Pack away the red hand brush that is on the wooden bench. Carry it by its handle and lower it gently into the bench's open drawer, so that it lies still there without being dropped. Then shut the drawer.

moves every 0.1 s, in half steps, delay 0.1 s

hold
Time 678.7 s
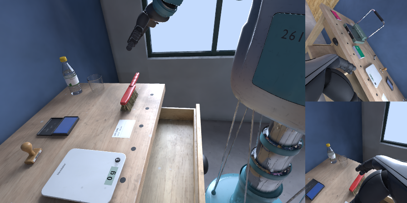C535 R482539381435574483492516598096t515488623i524605624m506606625e512456417 L557574288437514577569463563096t515512623i521394624m504394625e667574301

hold
Ri501500500
Ri502500500m501500500
Rm502500500
Rm502500500
hold
Ri501500500
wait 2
R500502500498500499500
R499506497494504499500
R498516495485508495500
R497528492475512493500
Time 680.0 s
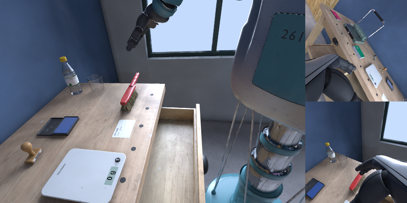C535 R482540381435574481495522598096t515488623i524605624m506606625e512457418 L557574288437514577569463563096t515512623i521394624m504394625e667574301

R497538488465518490500e489522528
R497546483455526488500e488528534
R497552479446534483500e487536547
R494556475437542479500e487548556
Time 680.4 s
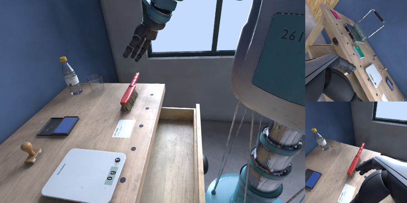C535 R482549377437571469515550585096t515488623i524605624m506606625e509463425 L557574288437514577569463563096t515512623i521394624m504394625e667574301

R491556472429548478500e490556564
R488556468425556476500e493564567
R484552468421564472500e499574572
R479548470418570468500e507582579
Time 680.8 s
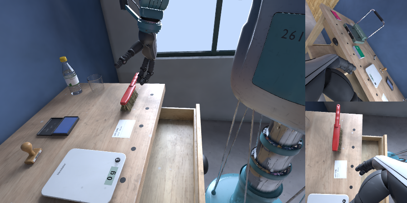C535 R479561370434563459552578535096t515488623i524605624m506606625e507476438 L557574288437514577569463563096t515512623i521394624m504394625e667574301

R472542476414576466500e516586578
R465538486411580463500e528592577
R458532500410584460500e538594575
R450528516409586459500
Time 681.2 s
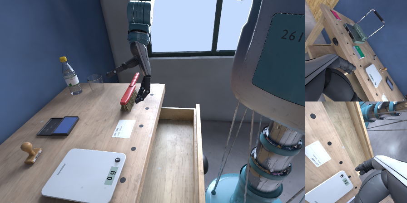C535 R471569367426556463567556452096t515488623i524605624m506606625e512495454 L557574288437514577569463563096t515512623i521394624m504394625e667574301

R447526537409586459500
R448528559410584462500
R452526579410582467500
R462528599412578470500e589588546
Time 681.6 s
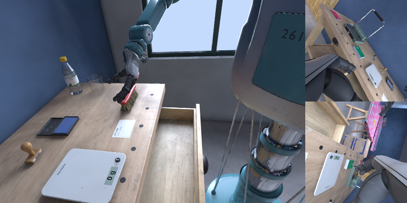C535 R460574378422557473526490404096t515488623i524605624m506606625e526513466 L557574288437514577569463563096t515512623i521394624m504394625e668574301

R474530616414574475500e595580538
R490530630418570482500e597572528
R507532636422566488500e599562520
R525532640428560493500e598554513
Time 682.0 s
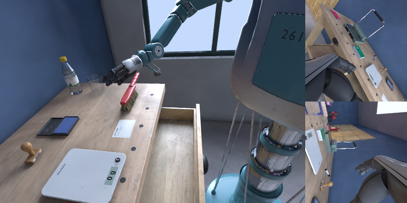C535 R458580405419555480474436427096t515488623i524605624m506606625e546528473 L557574288437514577569463563096t515512623i521394624m504394625e667574301

R538530635436556499500e595548505
R552528628445550505500e589540500
R560522617452544508500e582534494
R564518603458538509500e572528492
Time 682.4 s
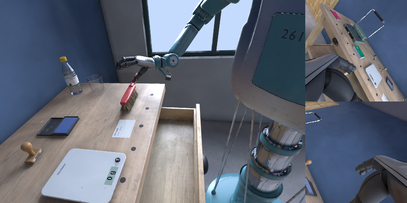C535 R468586433412547489457414473096t515488623i524605624m506606625e564536473 L557574288437514577569463563096t515512623i521394624m504394625e668574301

R566516586466534511500e564522490
R562512571473528511500e553518490
R552508555480522510500
R539506540486516507500
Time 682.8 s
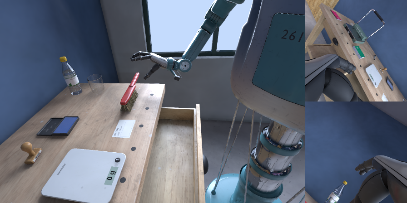C535 R480588449408539498461408501096t515488623i524605624m506606625e576539471 L557574288437514577569463563096t515512623i521394624m504394625e667574301

R526504525491510505500
R512500512
hold
hold
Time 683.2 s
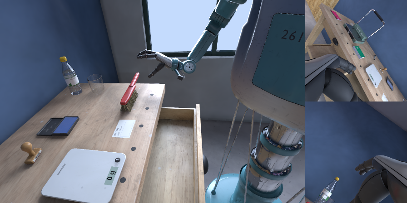C535 R484588452407537501463407506096t515488623i524605624m506606625e580540470 L557574288437514577569463563096t515512623i521394624m504394625e667574301

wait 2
R496508498t500502501i500494501m500497500
R495518497t500508501i500489501m500492500
R488536497t500512501i500486501m500488500
R482550496t500513501i500488500m500488500
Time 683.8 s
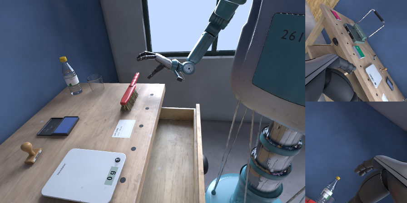C535 R483592452407537501463407506088t515494624i524594626m506599625e578544469 L557574288437514577569463563096t515512623i521394624m504394625e667574301

R478558496i500489500m500488500
R476560495i500489500m500488500
R471550495498500499500t500503498i500489500m500488500
R468534498t500507499i500495500m500489500
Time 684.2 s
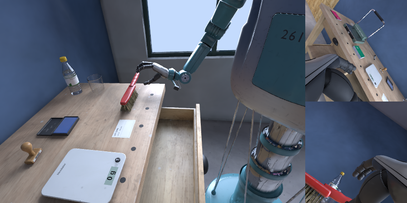C535 R477604451407536500464407507063t515504625i524580626m506584625e572554462 L557574288437514577569463563096t515512623i521394624m504394625e667574301

R465522499t500510500i500496500m500495500
R464518501t500511500m500496500
R471512502t500505500i500495499m500496499
R479508501t500500499i500499500m500499500
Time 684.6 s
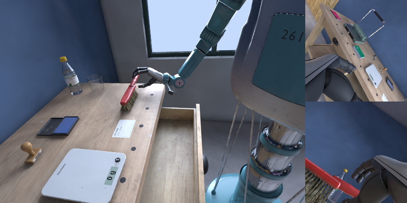C535 R470608451407536500464407507046t515515625i524576625m506576625e566558458 L557574288437514577569463563096t515512623i521394624m504394625e667574301

R489504499t500500499m501500500
Rt500510499i499497500m500496499
Rt500502500i500501500m500501500
Rt500504501i500497500m500498500
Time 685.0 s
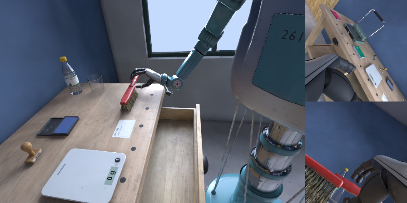C535 R469608451407537500463407507040t515520624i523574625m506574625e565558458 L557574288437514577569463563096t515512623i521394624m504394625e667574301

Rt501510499i500493499m500494499
Rt500504500i500495500m500496500
Rt500504500i500495500m500496500
Rt499501501i500497501m500497501
